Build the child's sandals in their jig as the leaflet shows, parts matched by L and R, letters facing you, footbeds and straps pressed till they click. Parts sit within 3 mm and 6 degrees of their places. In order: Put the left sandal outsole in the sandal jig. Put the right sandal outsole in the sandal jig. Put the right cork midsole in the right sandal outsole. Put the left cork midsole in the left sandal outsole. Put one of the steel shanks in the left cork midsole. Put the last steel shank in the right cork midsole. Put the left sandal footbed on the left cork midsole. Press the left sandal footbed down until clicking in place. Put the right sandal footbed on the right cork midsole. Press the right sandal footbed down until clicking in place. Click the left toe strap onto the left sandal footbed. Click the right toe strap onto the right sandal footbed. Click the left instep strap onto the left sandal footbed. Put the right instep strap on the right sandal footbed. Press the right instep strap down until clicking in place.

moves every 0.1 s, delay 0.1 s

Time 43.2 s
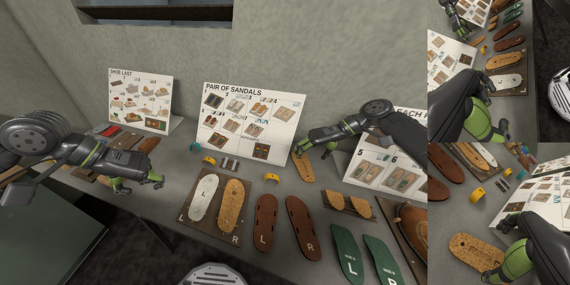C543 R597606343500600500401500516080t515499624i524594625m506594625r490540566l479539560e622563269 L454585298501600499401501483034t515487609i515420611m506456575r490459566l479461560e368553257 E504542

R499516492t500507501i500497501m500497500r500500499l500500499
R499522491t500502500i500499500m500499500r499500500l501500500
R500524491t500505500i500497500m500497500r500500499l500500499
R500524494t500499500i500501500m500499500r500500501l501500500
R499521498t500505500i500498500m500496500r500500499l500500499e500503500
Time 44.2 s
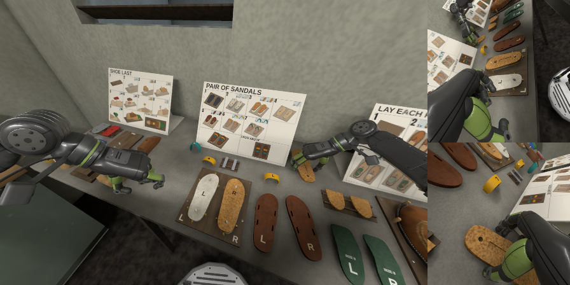C543 R597622340500600500401500515064t515507625i524587626m506585625r490540566l478539560e624568266 L454585298501600499401501483034t515487609i515420611m506456575r490459566l479461560e368553257 E504542

Rt500499500m500499500
Rt501504500i500499500m500497499r500500499l501500499
Rt501508500i500496500m500494499r500500497l501500497
R499498499t501511499i499495499 Lt501495497i501506497
R499493499r500500497l501500497 L500500499t502488497i502512497
R499487496t500512499i500495499m500493499r500500497l501500497 Lt502488498
R493484479r500500497 L500500499t501489499i501508499
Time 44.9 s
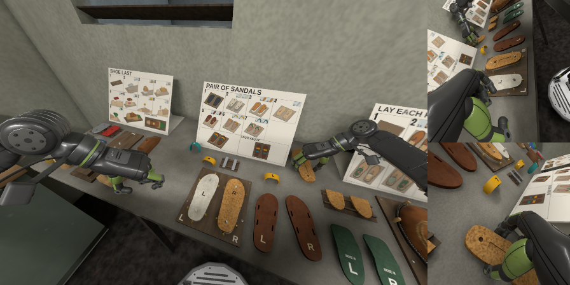C543 R597621339500600500401500515057t515510625i523581625m506582625r490540563l479539557e624567266 L454585298501600499401501483026t516482607i516425608m506456575r490459566l479461560e368553257 E504542

R484482461r500500497l500500498 Li501505500
R477481454500502500500r500500497l500500498 Lt500501500i500501500m500500499
R471482456 L499499498t499504499i500504499m500500498r500500499l500500499
R464485463500503501500r500501497l500501498 Lt500501500i500502500m500500499r500500501l501500500
R458487469500503501500 Lt500497500
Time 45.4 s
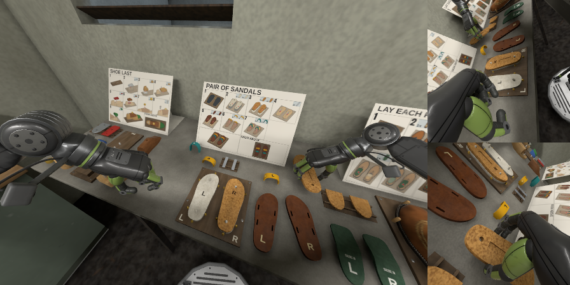C543 R587612322501600500401501517057t515510625i524581625m506582625r490540559l479539553e631563250 L454585298501600499401501483014t517474606i517434608m506456574r490460566l479461559e368554257 E504542

R454489473499503501500 Lm500500501r500500501l500500501
R452491477499503501500r499501499l500501499e500496501 Lt500499499i500502499
R451493480500503500500e498497509 Lt501498499i501505499m500500498r500500498l500500498
R450494482500503500500 Lt501500500i500501500m500500501r500500499l500500499
R449495485500503501500r500502499l500501499 Lt500497499i500502499m500500499r500500499
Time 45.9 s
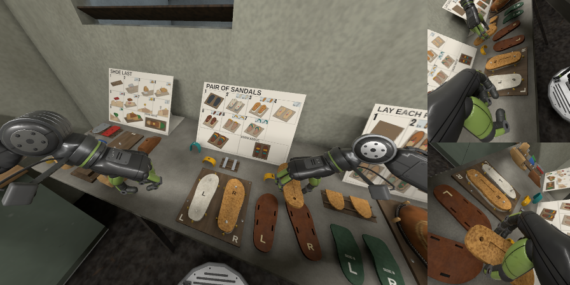C543 R562607308501600500403501523057t515510625i524581625m506582625r490541557l478541552e632561247 L454586298501600499401501483009t517471606i518437607m506457573r490460566l479461560e368554257 E504542

R448496487500503501500 Lt500500501i500498501m500500502r500500501l500500501
R448498489499504501500 Lm500500501
R448499491499504501500 Lt500501501i500498501
R447499493500503501500
R447500494500503501500e469506547
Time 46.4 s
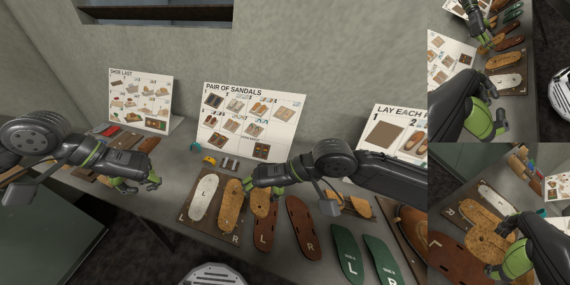C543 R534606302500600500404501529057t515510625i524581625m506582625r490543556l478542551e625565266 L454586298501600499401501483009t518470606i518436608m506457574r490460566l478461559e368554257 E504542

R448501497500503501500
R448502500500503500500
R448505504
R450507506500502501500
R460509508
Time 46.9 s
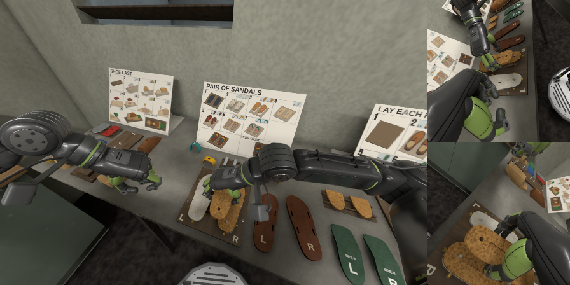C543 R504607302501600500406501533057t515510625i524581625m506582625r490543556l478542551e602569291 L454586298501600499401501483009t518470606i518436608m506457574r490460566l478461559e369554257 E504542

R471510508
R483508505
R492506501
hold
hold
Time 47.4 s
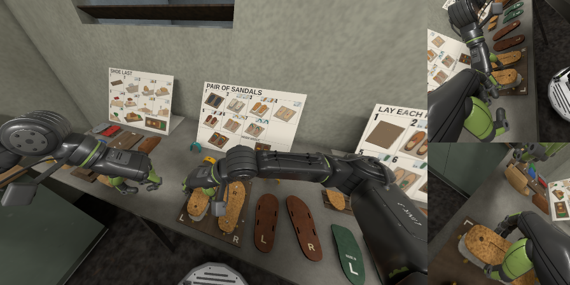C543 R490612306500600499406500535057t515510625i524581625m506582625r490543556l478542551e588573298 L454586298501600499401501483009t518470606i518436608m506457574r490460566l478461559e369554257 E504542

hold
hold
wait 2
R502499499 L502499499
R503499499
hold
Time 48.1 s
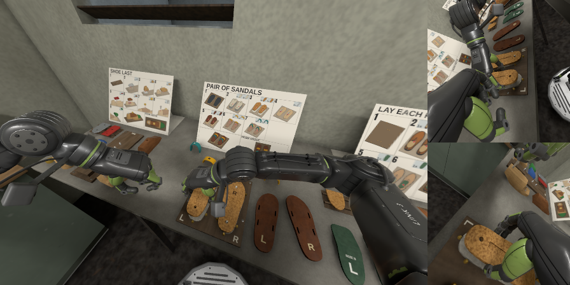C543 R490612306500600500406500535057t515510625i524581625m506582625r490543556l478542551e588574298 L454586298501600499401501483009t518470606i518436608m506457574r490460566l478461559e369554257 E504542

hold
hold
R500503498506500498500
R500506497511500497500
R500506497508500498500
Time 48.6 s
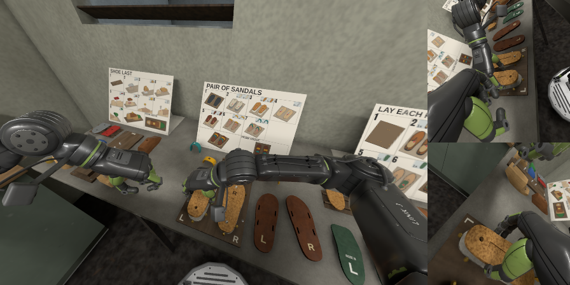C543 R490614306502600506406500535057t515510625i524581625m506582626r490543556l478542551e588574298 L454586298501600499401501483009t518470606i518436608m506457574r490460566l478461559e369554257 E504542

R500507497t499511499i499495500
R501507499
R501507499
R501505499
R501502499t500509500i500497500m500495499
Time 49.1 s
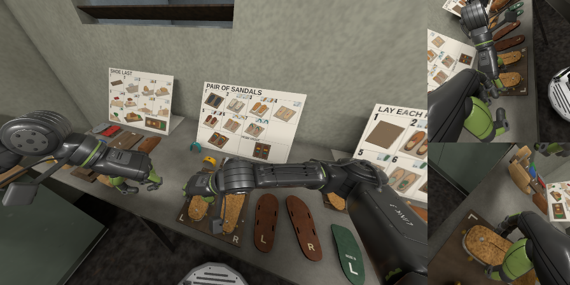C543 R490618305503599510406499535057t514509624i524580625m506582626r490543556l478542551e587576298 L454586298501600499401501483009t518470606i518436608m506457574r490460566l478461559e369554257 E504542

R501501499t500503500i500499500m500498500
Rt500499500i500501500m500501500
Rt500497500i500503500m500503500
Rt500495500i500505500m500505500
Rt501492500i500510500m500509500r500498504l500498504
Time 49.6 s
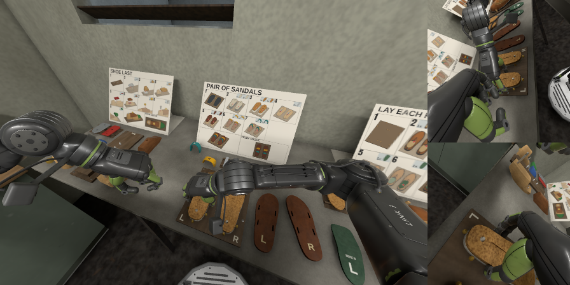C543 R490618305503599510406499535061t514507624i524583625m506584626r490543556l478542551e587577298 L454586298501600499401501483009t518470606i518436608m506457574r490460566l478461559e369554257 E504542

Rt501495500i500508500m500506500r500499504l500499503
Rt501498500r500498507l501498506
R500498499t500501500
R501491499r500500504l500500503e499491503
R503482499r500500502l500500502 L503499500
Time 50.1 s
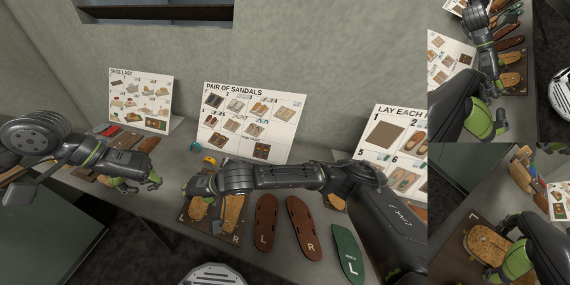C543 R490618305503599510406499535074t515502624i524591625m506591626r490540563l479539557e587577298 L454586298501600499401501483009t518470606i518436608m506457574r490460566l478461559e369554257 E504542

R512469499500501500500r500500502l500500502 L512501507500501500500
R522459499499503500500 L522504516501503500500
R534461501499504501500r500500502 L533507525500506501500
R543468501499505501500 L539510530500508501500
R549475500498506500500 L542512532501509500500e533508554
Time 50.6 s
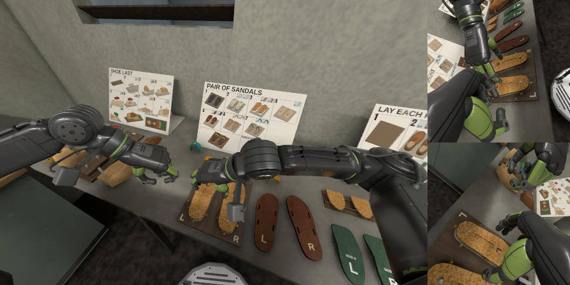C543 R501600306503600509408499539074t515502624i524591625m506591626r490541566l478540559e596566296 L466588307500600499401500490009t518470606i518436608m506457574r490460566l478461559e375556272 E504542

R550481499498506500500 L541512531501511500500e535507548
R551487499498506500500 L540512531501512500500e538509544
R553491500498506500500 L540514531501512500500e543511541
R553495501498505501500 L539515531501512500500e544509536
R552497501499504501500 L539515532501512500500
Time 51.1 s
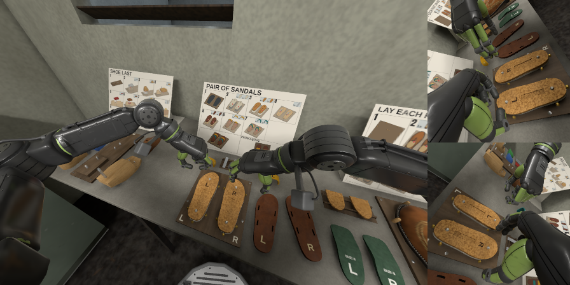C543 R529593306502600505413500550074t515502624i524591625m506591626r490541566l478540559e619560275 L487597324500600499401500512009t518470606i518436608m506457574r490460566l478461559e395561298 E504542

R545498500499503500500 L539516532501512500500
R535499500 L539518531501511500500
R522500500500501499500 L537520530501509500500
R511499500 L534522529501508500500
R504498500 L528522524501506499500
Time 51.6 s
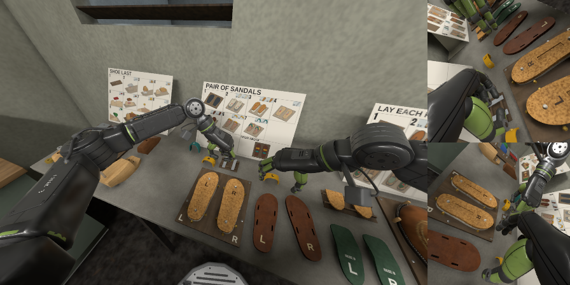C543 R548592306502600504415499553074t515502624i524591625m506591626r490541566l478540559e630558253 L509607342499600499405500532009t518470606i518436608m506457574r490460566l478461559e422566313 E504542

R500499499 L520521517
L510514510
L503508504
L500503501501500500500
hold
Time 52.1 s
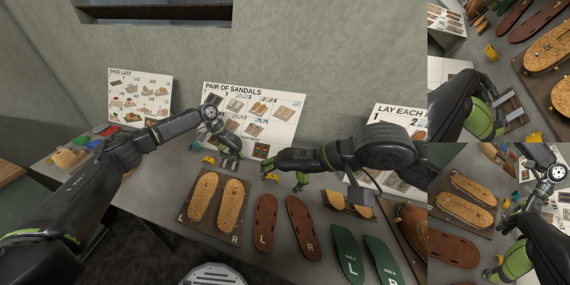C543 R549592306502600504415500553074t515502624i524591625m506591626r490541566l478540559e630558252 L517616349500600499406500535009t518470606i518436608m506457574r490460566l478461559e437570315 E504542

hold
L499499499
hold
R498499499 L498499499
R497499499 L497499499
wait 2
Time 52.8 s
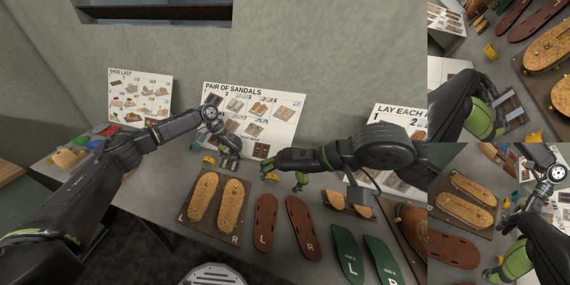C543 R548592306502600504415500553074t515502624i524591625m506591626r490541566l478540559e630558252 L517616349500600500407500536009t518470606i518436608m506457574r490460566l478461559e437570315 E504542

hold
L506501497e505499500
L513504496500499500500e511499501
L516507496e514500501
L515509496501499500500e512504500
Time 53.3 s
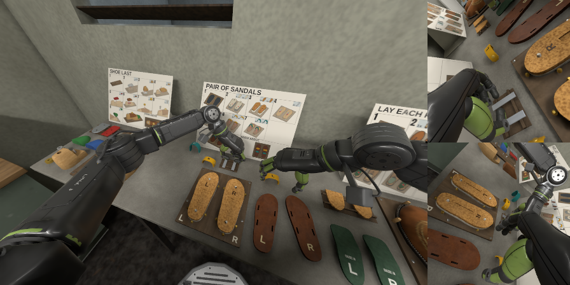C543 R548592306502600504415500553074t515502624i524591625m506591626r490541566l478540559e630558252 L520617348500600499406500535009t518470606i518436608m506457574r490460566l478461559e439570315 E504542

L509510497
L502511498
L498508499
L498505499t500495500i500505500
hold
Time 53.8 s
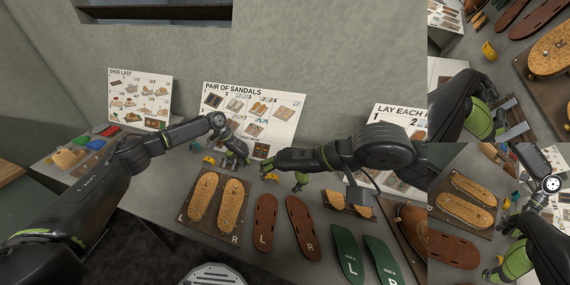C543 R548592306502600504415500553074t515502624i524591625m506591626r490541566l478540559e630558252 L524623347499600500406499534009t518470606i518436608m506457574r490460566l478461559e442573315 E504542

Li501505500
Li501505500
Li501505500
Lt500499501i500505500
Lt500498501i500505499
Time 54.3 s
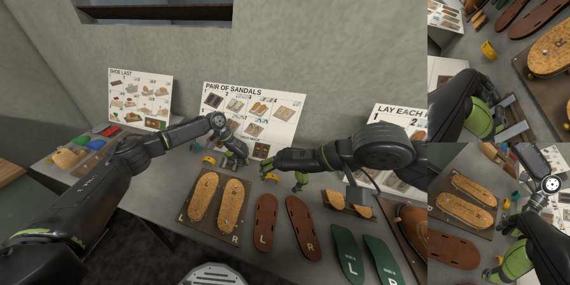C543 R548592306502600504415500553074t515502624i524591625m506591626r490541566l478540559e630558252 L524623347499600500406499534000t518465605i519443608m506457574r490460566l478461559e443573315 E504542

Lt500497501i500504499
Li500500499
L498500499t500497501
L498495499t500498501
L497489496t500497501
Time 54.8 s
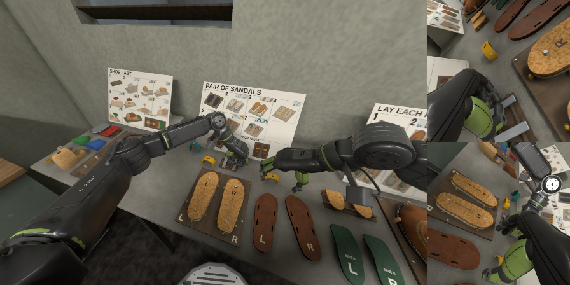C543 R548592306502600504415500553074t515502624i524591625m506591626r490541566l478540559e630558252 L524623347499600500406499534000t518461605i519446608m506457574r490460566l478461559e442573315 E504542

L489483482t500499500
L480481466500500499500t500499499i500503499m500500499r500500499l500500499
R498498498500500500500 L474484459t501498498i501504498m500500497r500500497l501500497e458495494
L472488457499500500500e460494492
L471491458t500498499m500500497r500500497l501499497
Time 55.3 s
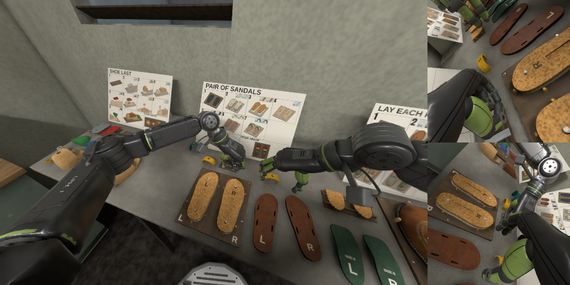C543 R548592306502600504415500553074t515502624i524591625m506591626r490541566l478540559e630558252 L517615336500600501406500534000t518459606i519447607m506457573r490460565l478461558e428571313 E504542

R500500500 L469494460499501500500t500498499m500500497r500500497l501500498
L465496462t500499500i500501500m500500497r500500497l500500498
L464499465m500500497r500499498l500499498
L468503471l500499499
L475506479
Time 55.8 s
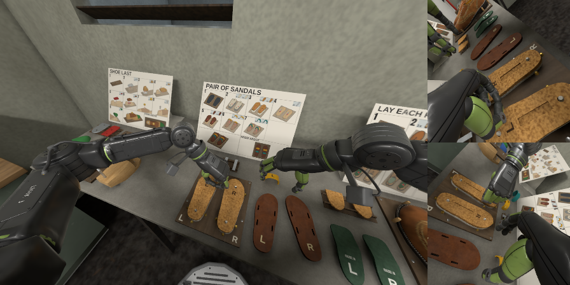C543 R548592306502600504415500553074t515502624i524591625m506591626r490541566l478540559e630558252 L500613315500600501406499535000t518459606i519447607m507456568r490460561l479460554e406570305 E504542

L485506487
L493505492l500500501
L497502496m500500501
hold
hold
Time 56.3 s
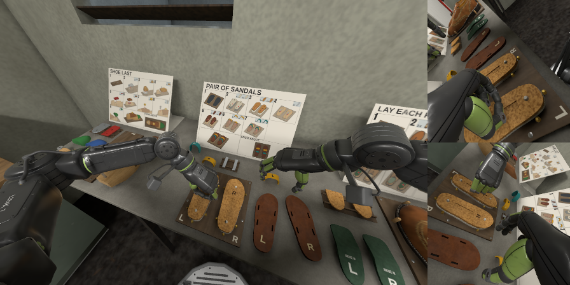C543 R548592306502600504415500553074t515502624i524591625m506591626r490541566l478540559e630558252 L492616309500600500406499535000t518459606i519447607m507457568r490459560l479460555e399571300 E504542

L504492509
L509486520t500502500i500499500m500500501r499500502l500500501e514492512
L515486532t500507501i499493500m500500502r499500503l500501503e523491517
L520489541t500510501i499489500m500499504r500500504l500501504e529494519
L522492546t500509502r500500502l501501503
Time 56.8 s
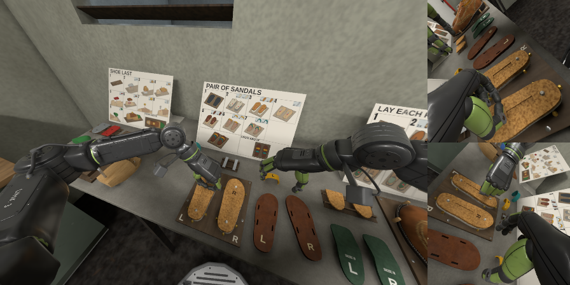C543 R548592306502600504415500553074t515502624i524591625m506591626r490541566l478540559e630558253 L496612317500600500406500535000t518461606i519445607m507457569r490459562l478460556e405569304 E504542

L521495546t500505500i499495500m500500502r500500502
L521498546m500501503
L520501544l500500501
L517504537501499500500r500501501
L513505529
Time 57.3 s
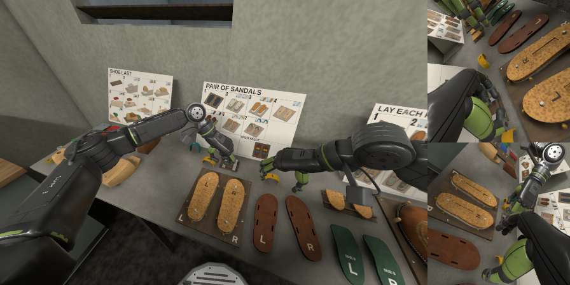C543 R548592306502600504415500553074t515502624i524591625m506591626r490541566l478540559e630558252 L508610342500600499406500535008t518470607i518436607m507457574r490459565l479461559e425568313 E504542

L508505519e520497504
L503504509
hold
L499500499
hold
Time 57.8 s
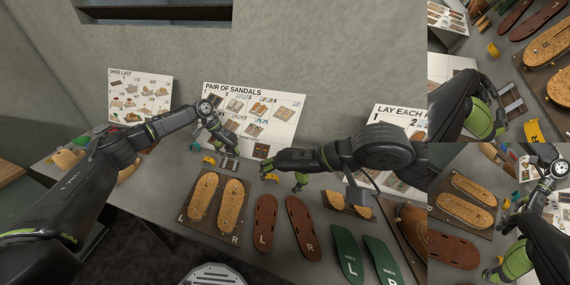C543 R548592306502600504415500553074t515502624i524591625m506591626r490541566l478540559e630558252 L513613351500600499406500534008t518470607i518436607m507457575r490460566l479461560e434568315 E504542

hold
L499509500
L499519500
L499522499
L499518499
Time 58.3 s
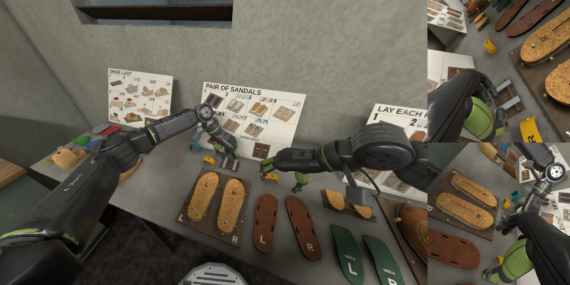C543 R548592306502600504415500553074t515502624i524591625m506591626r490541566l478540559e630558252 L513619352500600499406500534008t518470607i518436607m507457575r490460566l479461560e435570315 E504542

L499512499
L499507499t500495500i501505501
L499502499
L499499499i501505500
Li501506500
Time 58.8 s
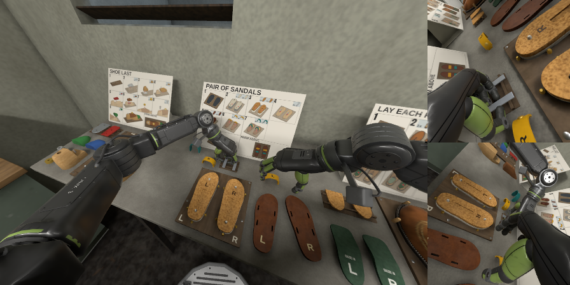C543 R548592306502600504415500553074t515502624i524591625m506591626r490541566l478540559e630558252 L513624352500600500406500534002t518466607i518440608m507457575r490460566l479461560e435574314 E504542

L499498499i500506500
Lt500502499i500502499m500499499l500500499
Lt500499498i500502497m500500497r500500497l500500497
Ll501500497
Lt500495498i500503499m500500497r500500497
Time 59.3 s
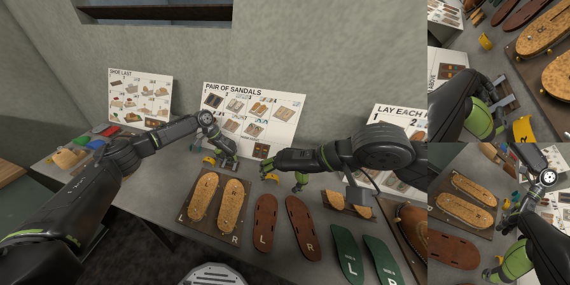C543 R548592306502600504415500553074t515502624i524591625m506591626r490541566l478540559e630558252 L513624352500600500406500534001t518466606i519444607m507457573r490460564l478461558e435573314 E504542

L499498499m500500497r500500497l501499497
L499493499m500500497
L498488496i501503499m500500497r500500497
L491482483t501495498m500500497r500499497l500500498
L484479469m500500497l500499498e468491496
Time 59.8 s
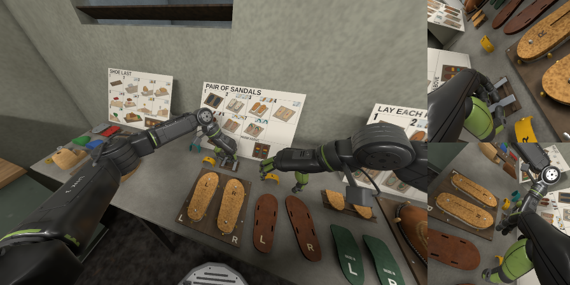C543 R548592306502600504415500553074t515502624i524591625m506591626r490541566l478540559e630558252 L512620350500600500406500534000t517466606i519444607m507457568r490460560l479460554e434572314 E504542

L480483461500499501500
L478489457i500503499m500499498r500499499l500499499
L479494456500499501500
L479497456499499501500
L479500456499499501500e469498485
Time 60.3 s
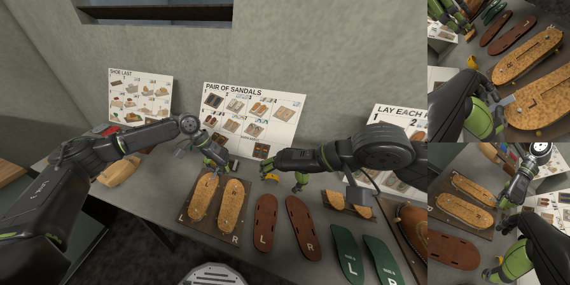C543 R548592306502600504415500553074t515502624i524591625m506591626r490541566l478540559e630558252 L502614329498600501405498532000t518465607i519445607m507456565r490459558l478459552e415570309 E504542

L479502458499499501500e472497485
L482504464
L486506471
L491506482
L496504491
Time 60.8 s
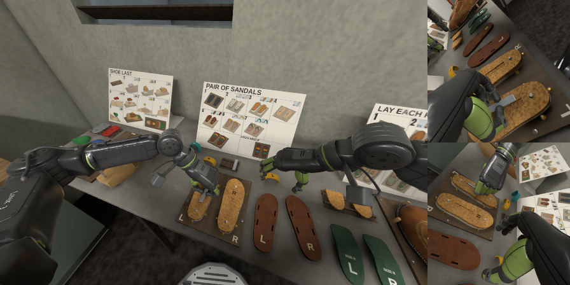C543 R548592306502600504415500553074t515502624i524591625m506591626r490541566l478540559e630558252 L492616310497600500405497531000t518465607i519445607m507456565r490459558l478459552e401569302 E504542

L499501496
hold
L499499499
hold
L499499500
L497501503500499500500
L495502505500497500500
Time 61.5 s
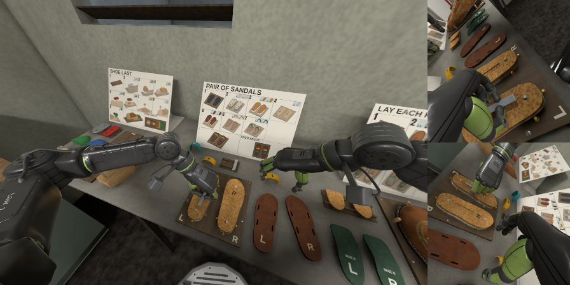C543 R548592306502600504415500553074t515502624i524591625m506591626r490541566l478540559e630558252 L492617309497600500405497531000t518465607i519445607m507456565r490459558l478459552e399570300 E504542

R499499499 L496503503
L498503500
L499503499
L500502499
hold
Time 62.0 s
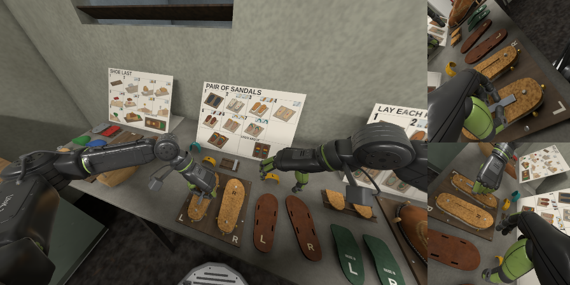C543 R548592306502600504415500553074t515502624i524591625m506591626r490541566l478540559e630558252 L490619310497600500404497529000t518465607i519445607m507456565r490459558l478459552e398571299 E504542

L499500498t501496498i500501500r500499499
Lt500499499r500499500
Lt500501500i500499500r500501500
Lt500504500i500496500r500501500
Lt500504501
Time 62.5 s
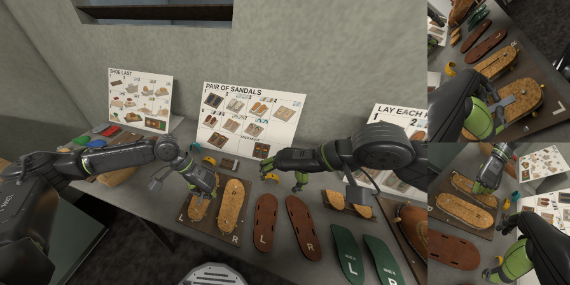C543 R548592306502600504415500553074t515502624i524591625m506591626r490541566l478540559e630558252 L490619310497600500404497529001t518466607i519445607m507456565r490458558l478459552e398571299 E504542

Lt500503500
hold
L497499500i499499501
L495499501
L494499501t500499500i499499501
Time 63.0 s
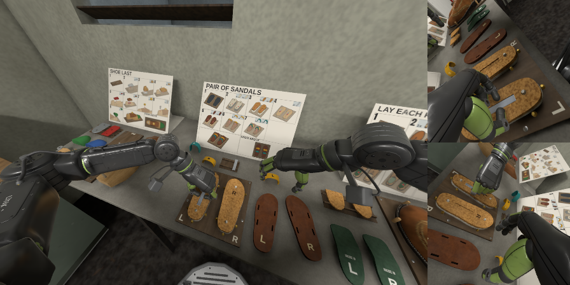C543 R548592306502600504415500553074t515502624i524591625m506591626r490541566l478540559e630558252 L490619310496600500404497529006t518469606i519441607m507456565r490459558l478459552e398571299 E504542

L494499501
hold
L498499500
hold
hold
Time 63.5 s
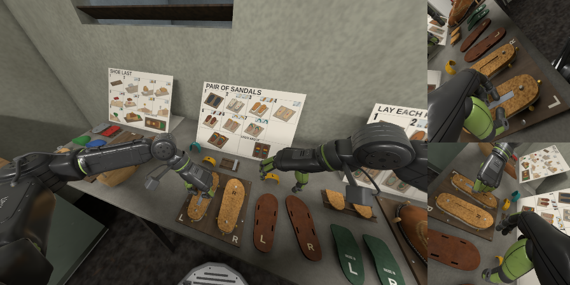C543 R548592306502600504415500553074t515502624i524591625m506591626r490541566l478540559e630558252 L488619311496600500404497529005t518468606i518440608m507456565r490459558l478459552e396571298 E504542

L499493499
L500486500
L502480507t500499500i500499500m500501504r500500503l500501502
L505479513m500500506r500500504l501502503
L506485515i500499500m500501507r500501503l501502503
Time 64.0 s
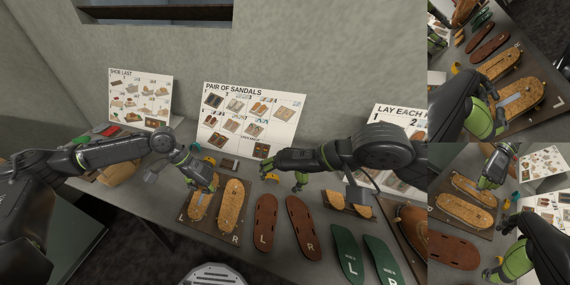C543 R548592306502600504415500553074t515502624i524591625m506591626r490541566l478540559e630558252 L489612314497600500404497529005t518468607i518440608m507456567r490459559l478459553e397569299 E504542

L505491513m499500505r500500502l501502503
L503495509r500500502
L501497504m500500502l500500502
Lr499500502
Lm500500501r499500502l500500501
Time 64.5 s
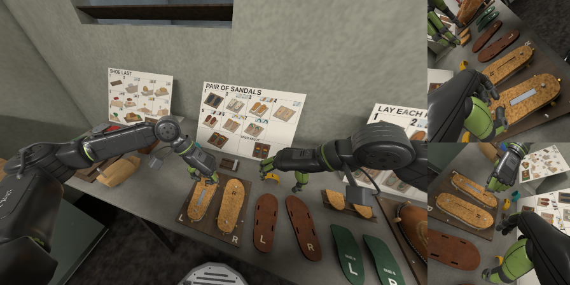C543 R548592306502600504415500553074t515502624i524591625m506591626r490541566l478540559e630558252 L491609319497600500404497529005t518467606i518439608m506457574r490459563l479461558e401567302 E504542

Lr500500502l500500502
Lr500500502
R501499498 L501500501t500503500i500497500
R507496494 L508500507e510497507
R514493490500501500500 L517501515
R518492489500502500500 L526503522501501499500
R518494489 L531505527501502499500
